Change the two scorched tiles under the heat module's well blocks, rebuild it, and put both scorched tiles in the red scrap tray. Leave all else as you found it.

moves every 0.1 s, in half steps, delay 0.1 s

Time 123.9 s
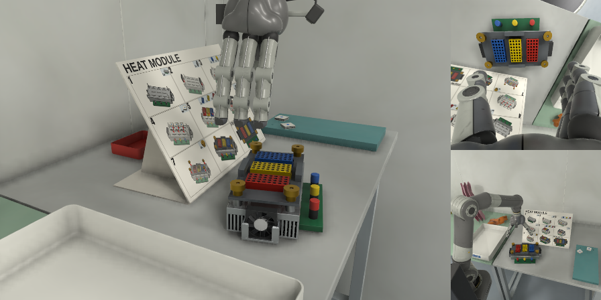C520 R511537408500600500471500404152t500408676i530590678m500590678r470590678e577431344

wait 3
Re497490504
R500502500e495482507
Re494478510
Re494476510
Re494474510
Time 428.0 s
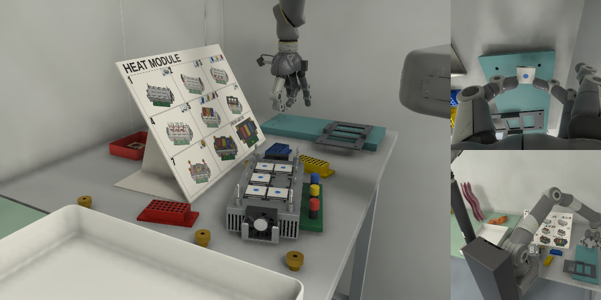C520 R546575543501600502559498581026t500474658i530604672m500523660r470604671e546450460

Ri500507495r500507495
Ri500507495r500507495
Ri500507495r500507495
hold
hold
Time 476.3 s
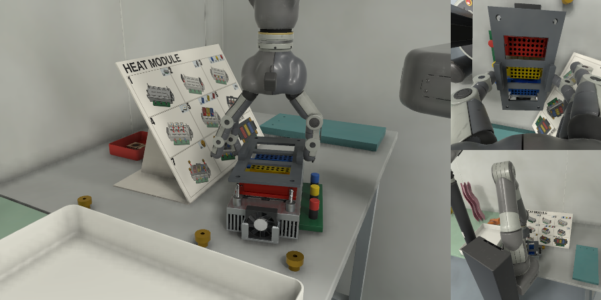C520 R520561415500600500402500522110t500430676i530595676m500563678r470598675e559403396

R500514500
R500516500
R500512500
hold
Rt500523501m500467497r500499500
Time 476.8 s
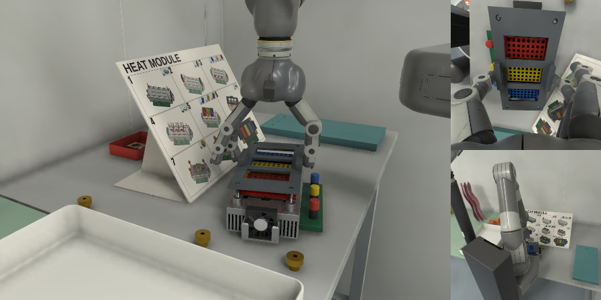C520 R520564415500600500402500522110t500430676i530595676m500563678r470598675e555405397

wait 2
Rr500498501
R500500500
R500506500
R500512500
R500514500
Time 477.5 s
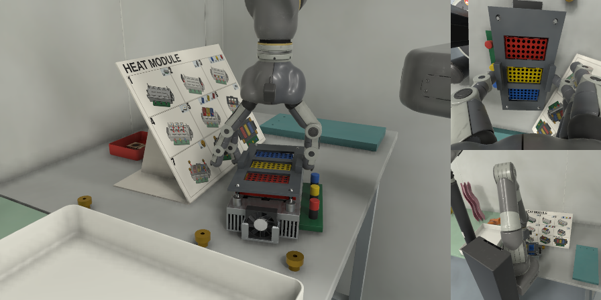C520 R520566415500600500402500522110t500430676i530595676m500563678r470595676e554406397

R500512500
R503512501
R503512501
R500508500
hold
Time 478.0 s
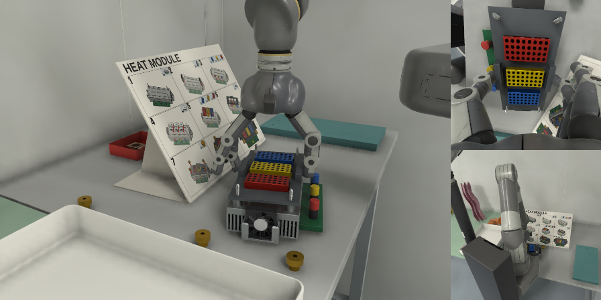C520 R520569415500600500402500522110t500429676i530595676m500562678r470595676e551407399

hold
R500502500t500517501m500475499
Rt500506501m500492501
Rt500499500m500501500
Rt500498500m500502500
Rt500497500m500503500
R500500500t500496500m500503500
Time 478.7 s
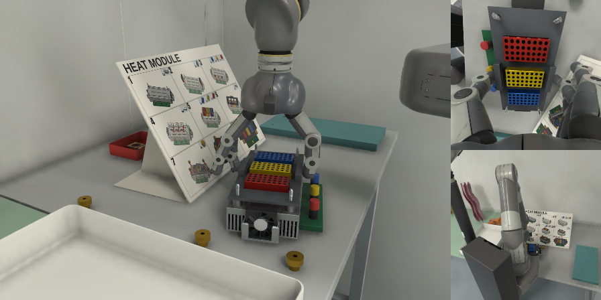C520 R520569415500600500402500522115t500427676i530595676m500565678r470595676e551408399

Rt500492500i500514493m500511500r500514492
Ri500520489m500510500r500522487
Rt500497500i500522486m500507500r500523486
Rt500502500i500516489r500516489
Ri500511491r500509492
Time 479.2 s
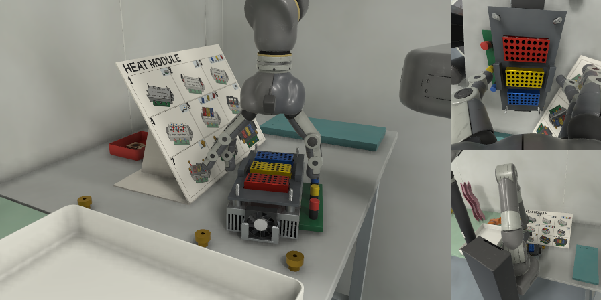C520 R520569415500600500402500522131t500420676i530617663m500575678r470619662e551408399

Ri500507494r500505495
Rr500503497
Ri500505496r500503497
Rr500503497
Rr500503497
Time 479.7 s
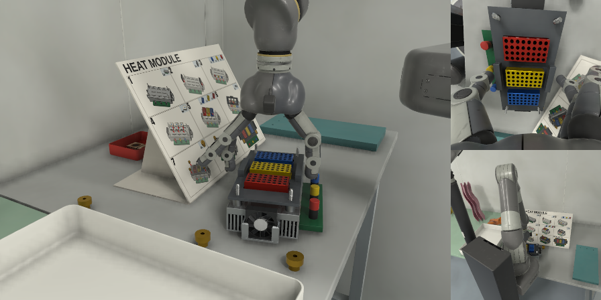C520 R520569415500600500402500522129t500423676i530623658m500575678r470619662e551408399

Ri500501499r500503497
Rr500507494
hold
hold
R500498500
hold
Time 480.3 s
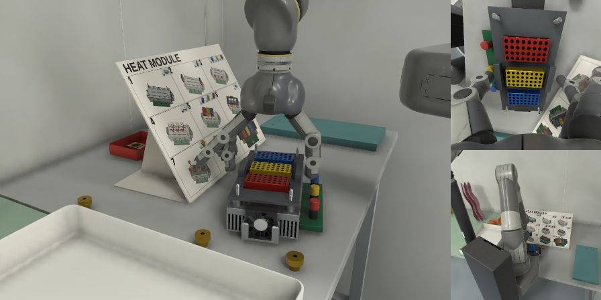C520 R520569415500600500402500522129t500423676i530625657m500575678r470624658e551408399

hold
hold
R500480500t500508500m500492500
R500458500t500512500m500489500e535476471
R494440496m500489500e549470464
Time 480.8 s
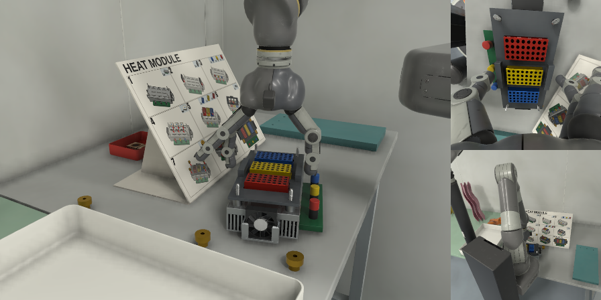C520 R520565415500600500403500522118t500428676i530625657m500569678r470625657e555405396

R482434487502502499500t500508500m500489500e551470468
R454446472502504499500t500505500m500489500e529484468
R427464458500506500500t500505500m500489500e498502465
R411484448499508498500t500507500m500488500
R409496448499510498500t500508500m500488500
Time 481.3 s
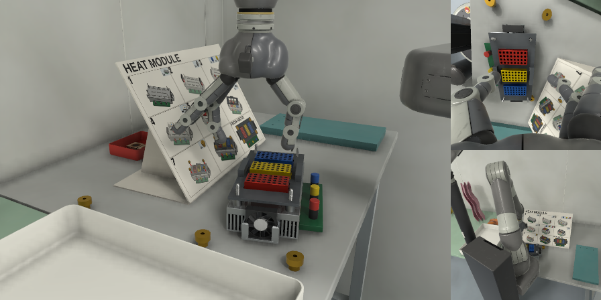C520 R505552406500600500404500527092t500437676i530625657m500553678r470625657e559402387

R407500453500512500500t500509500m500488500
R403500459501514502500t500509500m500488500
R401500467501518502500t500509500m500488500
R399500477498522501500t500510500m500488500
R396500490498526501500t500511500m500494500
